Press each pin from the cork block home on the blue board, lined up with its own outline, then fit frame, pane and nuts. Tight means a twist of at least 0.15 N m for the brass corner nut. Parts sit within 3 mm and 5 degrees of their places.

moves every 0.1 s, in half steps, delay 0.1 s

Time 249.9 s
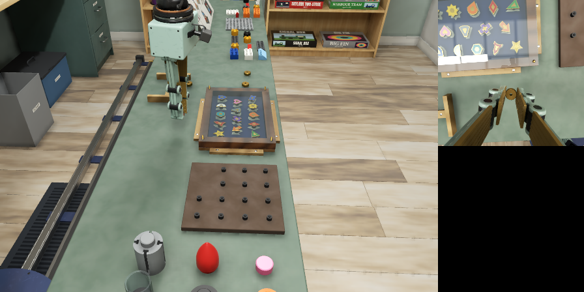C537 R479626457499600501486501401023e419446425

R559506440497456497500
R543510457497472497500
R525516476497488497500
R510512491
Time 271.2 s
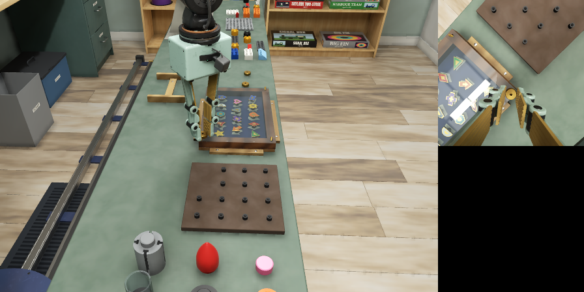C537 R491632445500600500409500458023e428451422

R500500500500580500500
R500500500500580500500
R500500500500580500500
R500500500500580500500
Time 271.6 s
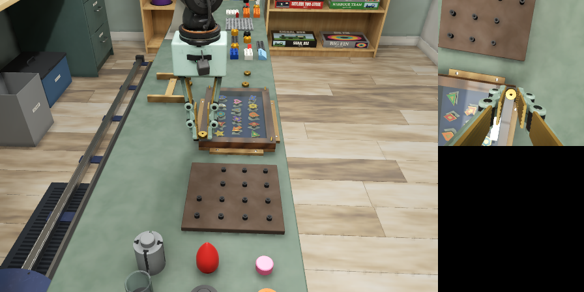C537 R491632445499600500402499518023e428451422

R500500500500580500500
R500500500500580500500
R500500500500580500500
R500500500500580500500
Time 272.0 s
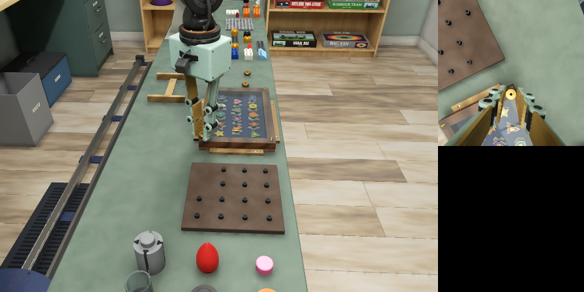C537 R491632445500600500430499572023e428451421

R500500500500580500500
R500500500500580500500
R500500500500580500500
R500498500500580500500
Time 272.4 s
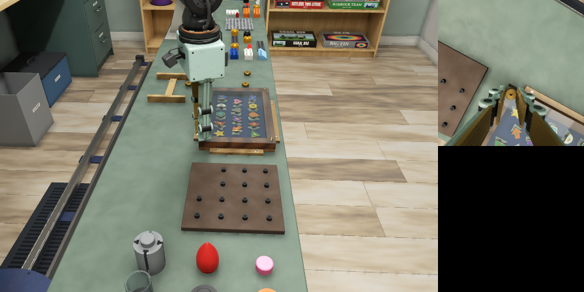C537 R491633445500600501485499599023e428451421

R500498500500580500500
R500498500500582500500
R500498500499580502500
R500498500499580502500
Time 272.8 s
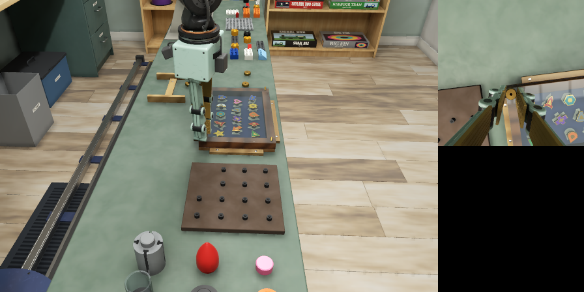C537 R491633445500600500545500589023e428451421

R500498500500580500500
R500498500498580499500
R500498500500580500500
R500498500500580500500
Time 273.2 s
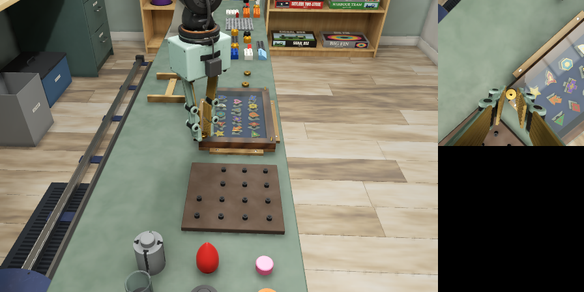C537 R491633445500600500588500547023e428451422

R500498500500580500500
R500498500500580500500
R500498500502580501500
R500498500500580500500
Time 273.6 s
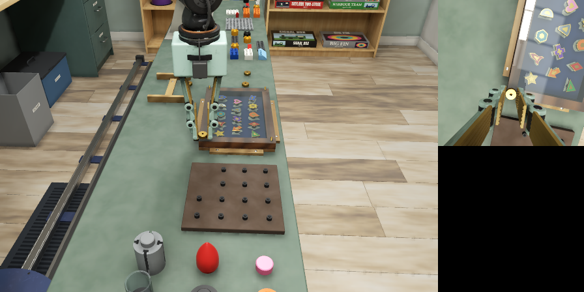C537 R491633445500600500599500487023e428451422

R500498500500582500500
R500498500500580500500
R500498500500580500500
R500498500500578500510
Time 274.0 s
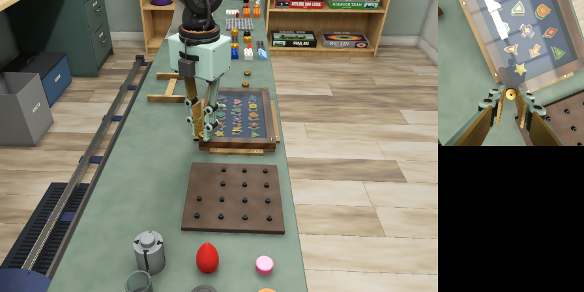C537 R491633445500600500573500432023e428451422

R500498500500552500508
R500498500500520500500
hold
R500502500500496500500
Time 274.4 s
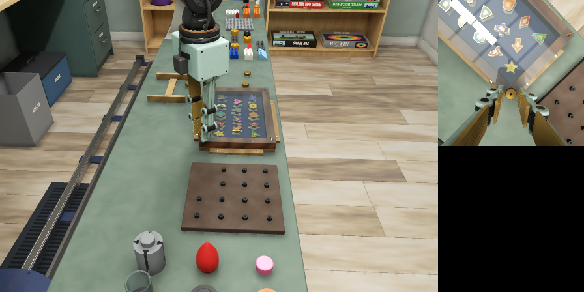C537 R491632445500600500555500416031e428451422

R500500500500472500500
R500500500500442500500
R500500500500424500500
R500500500500420500500
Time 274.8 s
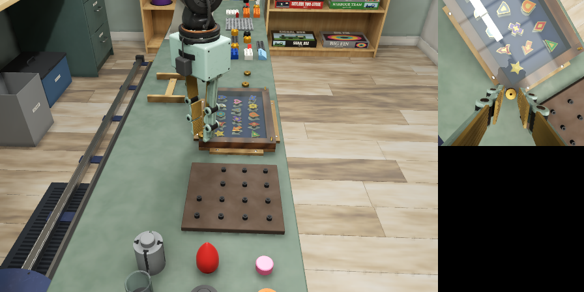C537 R491632445500600500582500442031e428451422

R500500500500422500500
R500500500500422500500
R500500500500422500500
R500500500500420500500
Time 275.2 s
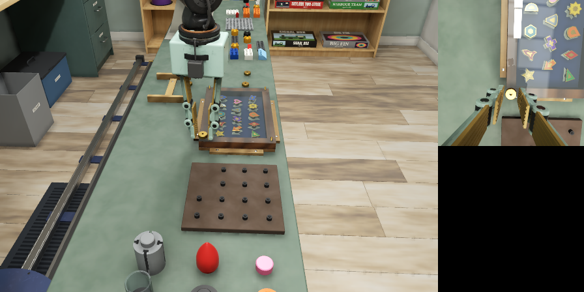C537 R491632445500600500600500499031e428451422

R500500500500420500500
R500500500500422500500
R500500500500422500500
R500500500500422500500
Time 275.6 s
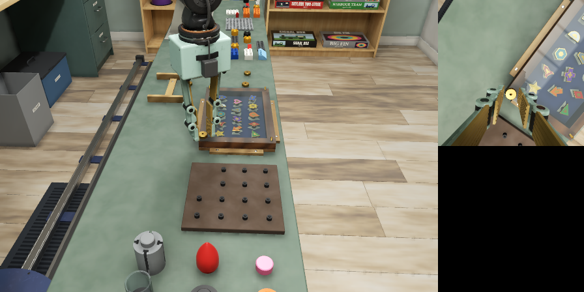C537 R491632445500600500583500556031e428451422

R500500500500422500500
R500500500500422500500
R500500500500422500500
R500500500500422500500
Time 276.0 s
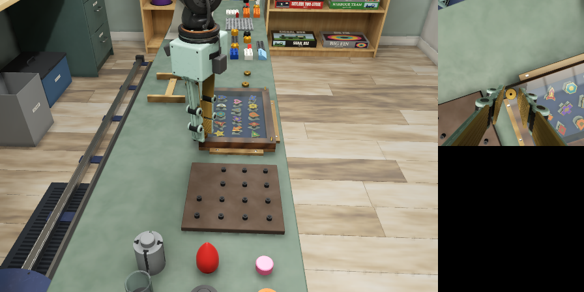C537 R491632445500600500536500593031e428451422

R500500500500422500500
R500500500500434500500
R500500500500464500500
hold
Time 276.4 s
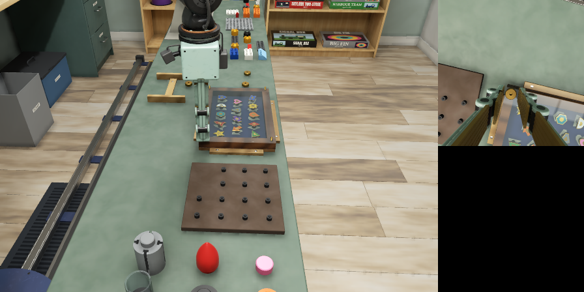C537 R491632445500600500491500600031e428451422

hold
R500500500500502500468
hold
hold
hold
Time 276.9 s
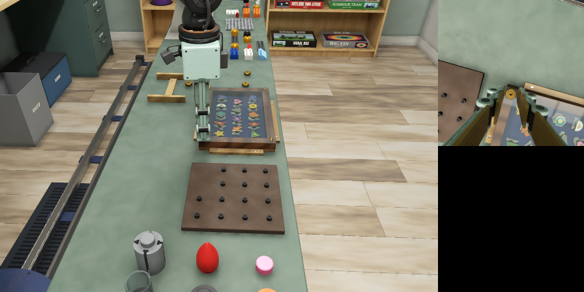C537 R491632445500600500491500600024e428451421

hold
hold
R500500500500502500500
R500500500500526500500
R500500500500558500500
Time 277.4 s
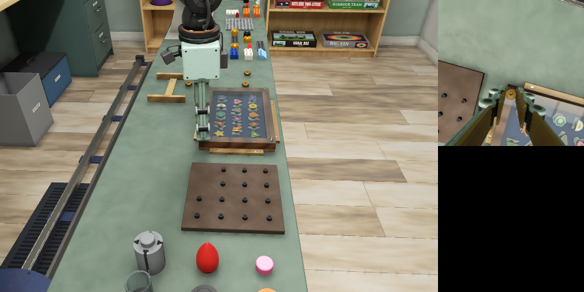C537 R491632445500600500494500600023e428451422

R500500500500576500500
R500500500500580500500
R500500500500580500500
R500500500500578500500
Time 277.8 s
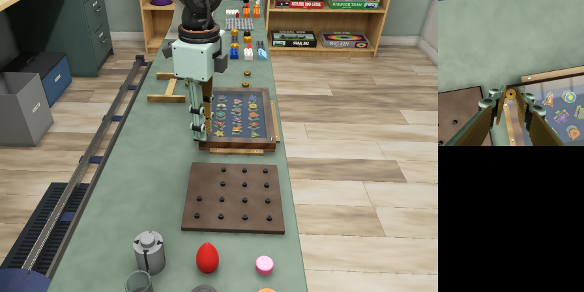C537 R491632445500600500549500587023e428451422

R500500500500578500500
R500500500500578500500
R500500500500578500500
R500500500500578500500
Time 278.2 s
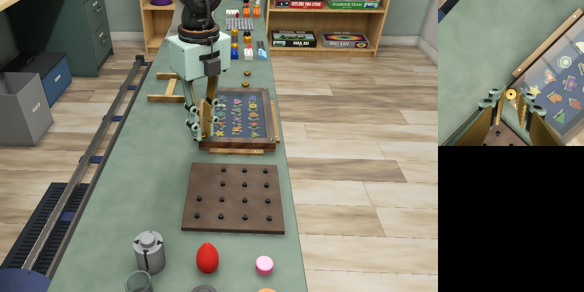C537 R491632445500600500590500544023e428451422

R500500500502580501500
R500500500502580501500
R500500500500580500500
R500500500500578500500
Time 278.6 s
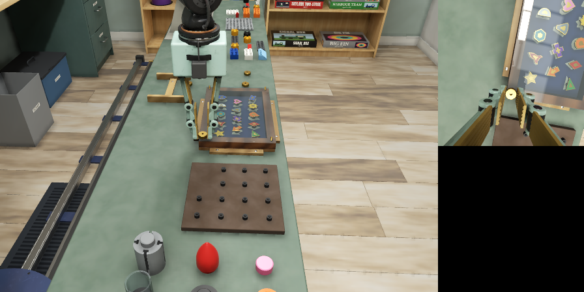C537 R491632445500600500599500485023e428451422

R500500500500580500500
R500500500500478500500
hold
hold
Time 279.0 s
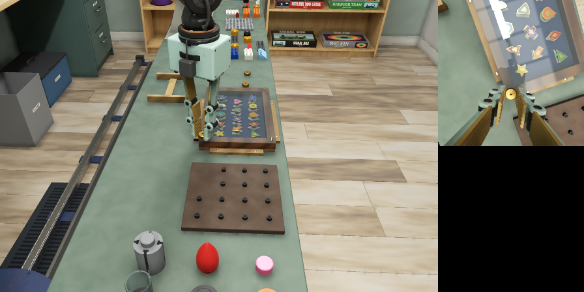C537 R491632445500600500593500463023e428451422

hold
hold
R500500500500520500500
R500500500500542500500
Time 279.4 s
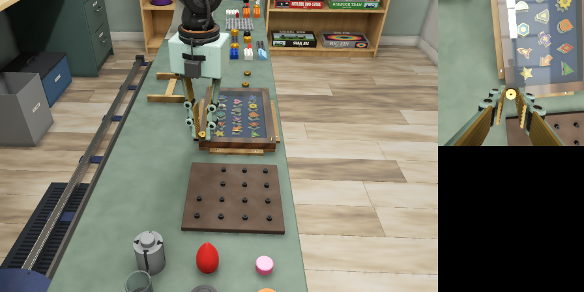C537 R491632445500600500596500471023e428451422

R500500500500554500500
R500500500500556500500
R500500500500554500500
R500500500500550500510
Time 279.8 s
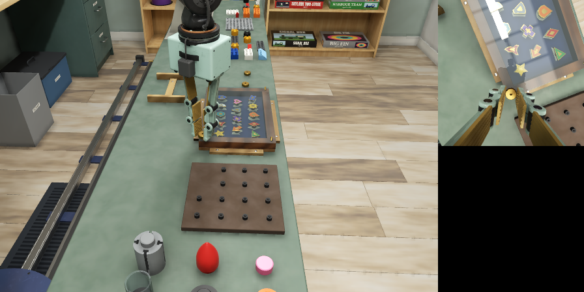C537 R491632445500600500578500437023e428451422

R500500500500534500500
hold
hold
R500496500
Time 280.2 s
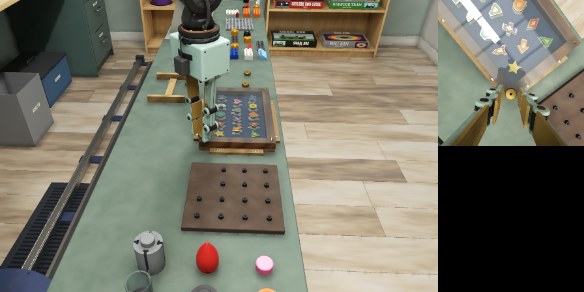C537 R491632445500600500564500423033e428451422

R500482506
R498468516500496500500
R492470542500474500500
R488482568500450500503
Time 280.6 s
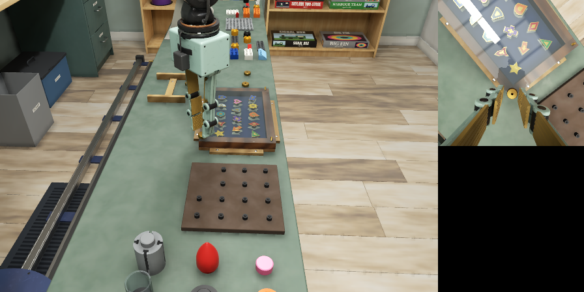C537 R491628448500600500567500426033e424448423

R488492577500436500500
R489498571500432500500
R489500565500432500500
R490500563502434501500
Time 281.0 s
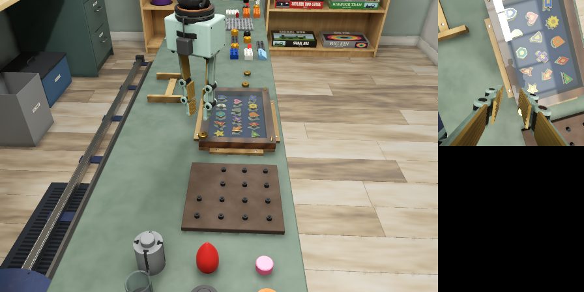C537 R488626464501600499594499465036e421449432

R491500559502434501500
R490502556502434501500
R491502555502434501500
R492502553502432501500
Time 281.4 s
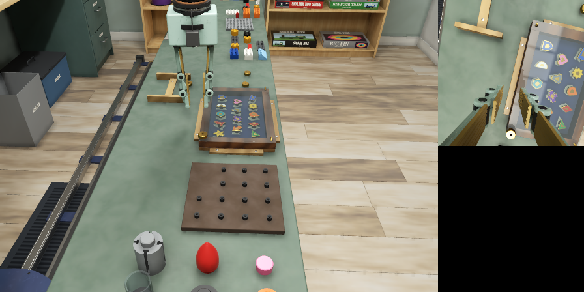C537 R486626477501600499599500516036e420451439

R492500553502432501500
R492498553502434501500
R491500550502434501500
R491502550502434501500
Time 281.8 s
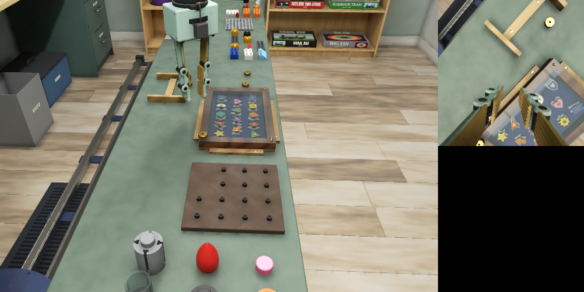C537 R484626488500600499578500563036e419453446

R492500551502434501500
R492500551502432501500
R492500553502432501500
R492500553502434501500
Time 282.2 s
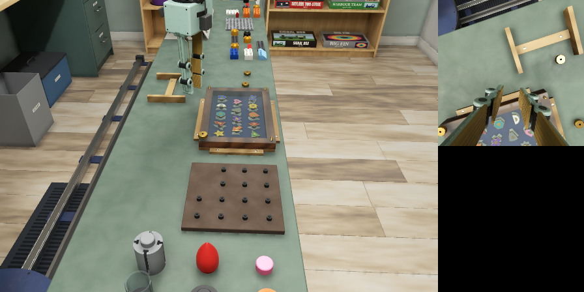C537 R482626499500600499536501593036e417456452

R491500555502434501500
R491500555503434499500
R490502556501434498500
R489500560500432500500
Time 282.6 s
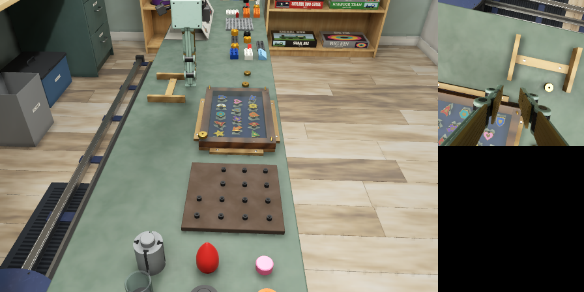C537 R480626511500600499486501599036e416459459

R489502565502432501500
R490502567502434501500
R489510569502436501500
R488518566502442501500
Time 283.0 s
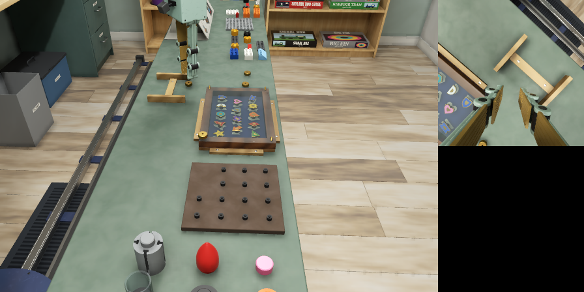C537 R477627526500600499439501579036e414463467

R493526545503462499500
R496530520503484499500
R500520504
hold
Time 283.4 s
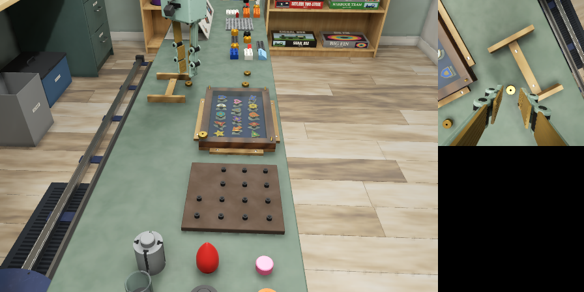C537 R476632534500600499421501562036e415468473

hold
hold
R501514498
R503528499
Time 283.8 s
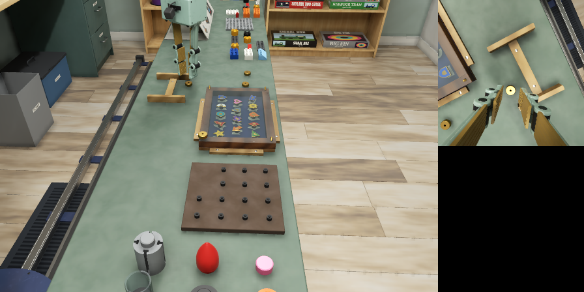C537 R476633534500600500422500562036e416468472

R502536501
R500530500
R500522500
R500518500
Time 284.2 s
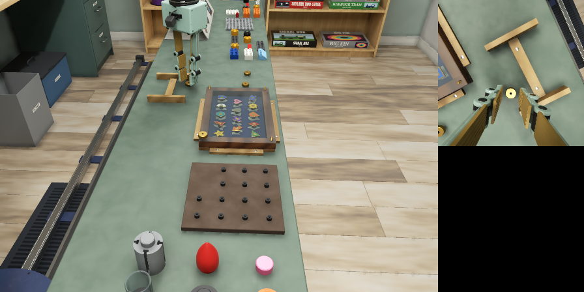C537 R476639534500600499422500562036e418472475

R500510500
hold
hold
R500500500502500501464
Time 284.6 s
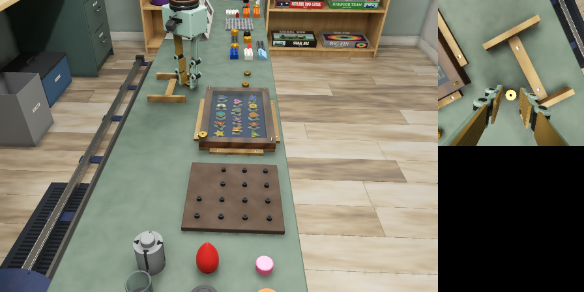C537 R476641534500600500422500562036e418472475

hold
hold
hold
hold
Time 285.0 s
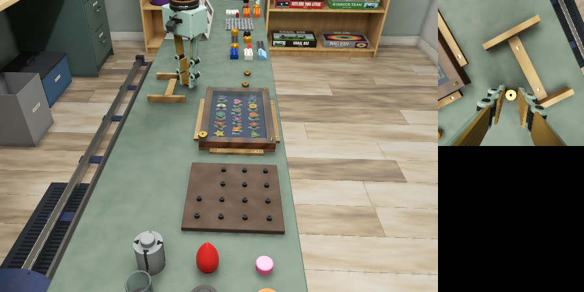C537 R476641534500600500422500562024e418472475

hold
R500494500
R500480500
R500468500
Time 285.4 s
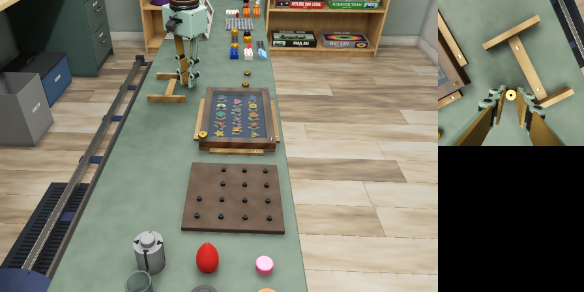C537 R476640534500600500422500562023e418471474

R500464500
R500472500
R500486500
hold
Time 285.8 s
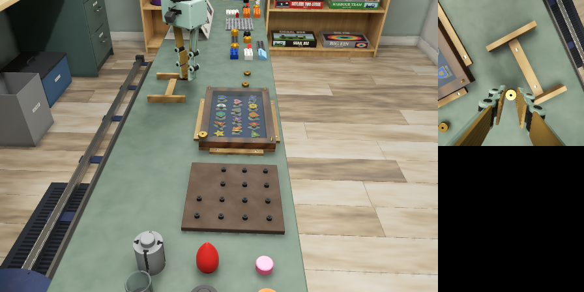C537 R476634534500600501422500562023e416468472

hold
hold
R503482499
R504466495500496500500
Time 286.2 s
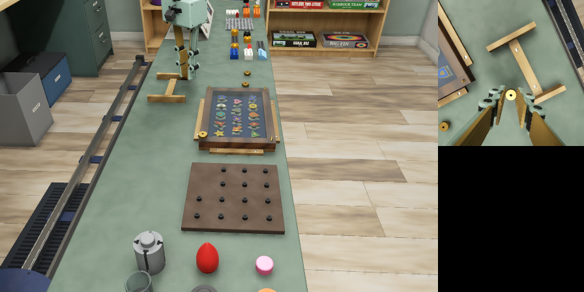C537 R476634534500600500422500562023e416468472

R509466489500480500500
R517480485500460500500
R518488483500444500500
R515492484498438499500
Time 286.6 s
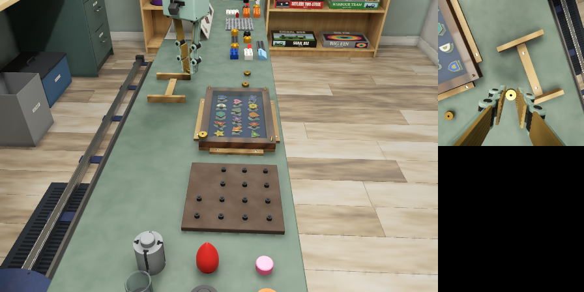C537 R479627531500600501410500544023e416465468

R513496484498436499500
R515498484498436499500
R514498486500436500500
R512498487500436500500
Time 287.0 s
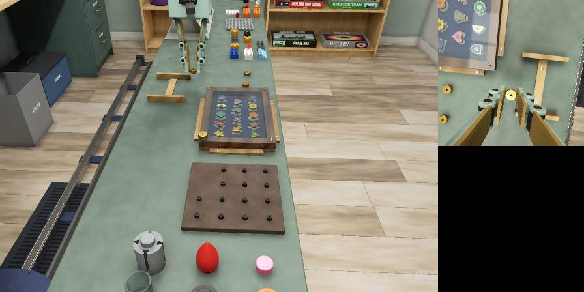C537 R482626528500600500400500496023e417465466

R512500487500436500500
R512500487501436498500
R512500487499436497500
R512498487498434499500
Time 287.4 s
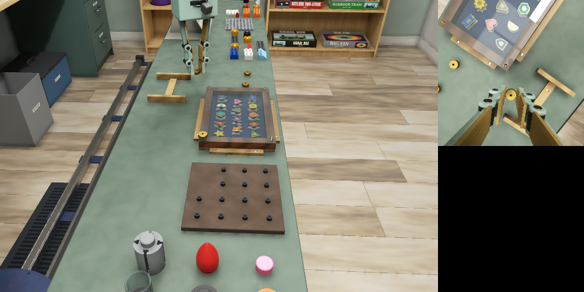C537 R485626525500600500414500449023e418464465

R513500488498434499500
R513502488500436500500
R512500487500436500500
R512500487500436500500
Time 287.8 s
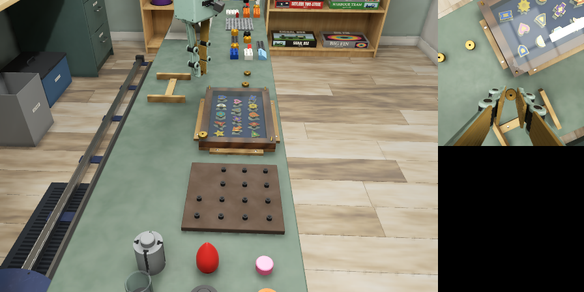C537 R488626522500600500449500414023e420465463

R512500487500436500500
R514500486500436500500
R515500484500436500500
R515502484500434500500
